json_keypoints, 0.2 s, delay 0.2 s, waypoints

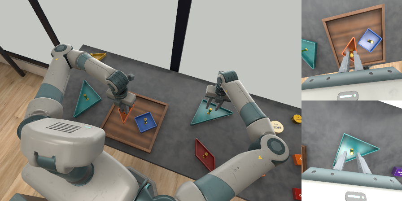R 689 -226 877, 0 0 -100, 28 -96 0, 40. L 403 155 930, 0 1 -100, 12 -99 0, 15. Base. Camera 65 -211 1846, 43 27 -86, 52 -86 0
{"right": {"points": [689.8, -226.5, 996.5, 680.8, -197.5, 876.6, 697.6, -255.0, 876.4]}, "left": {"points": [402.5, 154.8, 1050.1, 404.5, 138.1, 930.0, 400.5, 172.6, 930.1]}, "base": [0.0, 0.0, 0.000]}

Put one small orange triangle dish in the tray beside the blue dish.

{"right": {"points": [689.2, -225.2, 996.6, 680.6, -197.0, 876.5, 697.8, -254.3, 876.8]}, "left": {"points": [383.3, 42.6, 1046.7, 384.3, 31.7, 926.8, 382.3, 52.0, 926.7]}, "base": [-0.5, -0.4, 0.000]}
